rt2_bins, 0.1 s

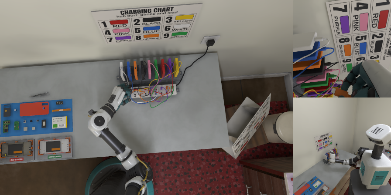R 400 -544 1047, -30 -70 -64, 71 -61 34, 1, tips 18 35 106, 19 57 107, 6 45 63, -10 42 56, -22 42 51. Base. Camera 193 -476 2091, 13 -10 -99, -65 -76 -1

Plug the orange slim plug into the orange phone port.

0 140 111 126 123 135 132 255 128 128 128 128 128 128 128 128 128 128 128 128 128 128 128 128 128 128
